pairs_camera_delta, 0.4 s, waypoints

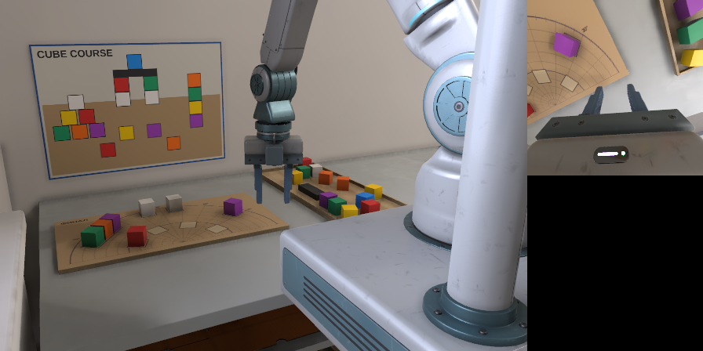R 19 42 927, 0 96 30, 100 -1 3, 44. Base. Camera 382, -1 -96 -29

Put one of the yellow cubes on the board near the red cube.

position x=+156 y=-2 z=+43 rotation rx=-0.1 ry=+0.6 rz=-0.3
